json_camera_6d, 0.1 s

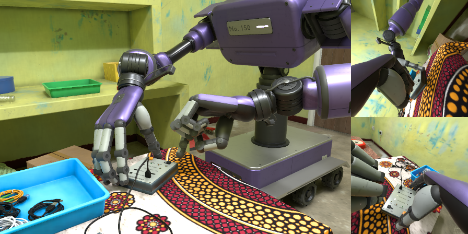R -105 140 827, 29 95 10, -49 24 -84, 158, tips 27 -8 219, 37 175 220, 7 177 219, -22 179 213, -49 178 182. L 19 102 812, -60 80 -8, 78 56 -30, 0, tips 37 -77 141, 30 -83 218, 10 -76 130, -17 -71 116, -39 -68 105. Camera 393, -2 -96 -26
{"right": {"position": [-0.105, 0.140, 0.827], "rotation": [0.820, -0.192, -0.538, -0.493, 0.240, -0.836], "gripper": 0.158, "thumb": [0.027, -0.008, 0.219], "index": [0.037, 0.175, 0.220], "middle": [0.007, 0.177, 0.219], "ring": [-0.022, 0.179, 0.213], "little": [-0.049, 0.178, 0.182]}, "left": {"position": [0.019, 0.102, 0.812], "rotation": [0.193, 0.239, 0.952, 0.776, 0.557, -0.297], "gripper": 0.000, "thumb": [0.037, -0.077, 0.141], "index": [0.030, -0.083, 0.218], "middle": [0.010, -0.076, 0.130], "ring": [-0.017, -0.071, 0.116], "little": [-0.039, -0.068, 0.105]}}

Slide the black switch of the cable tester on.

{"right": {"position": [-0.105, 0.145, 0.828], "rotation": [0.819, -0.192, -0.540, -0.496, 0.236, -0.836], "gripper": 0.166, "thumb": [0.027, -0.013, 0.217], "index": [0.037, 0.176, 0.219], "middle": [0.007, 0.175, 0.219], "ring": [-0.022, 0.177, 0.213], "little": [-0.049, 0.178, 0.182]}, "left": {"position": [0.017, 0.106, 0.814], "rotation": [0.192, 0.240, 0.952, 0.775, 0.558, -0.297], "gripper": 0.000, "thumb": [0.037, -0.077, 0.141], "index": [0.030, -0.084, 0.218], "middle": [0.010, -0.076, 0.130], "ring": [-0.017, -0.071, 0.116], "little": [-0.039, -0.068, 0.105]}}
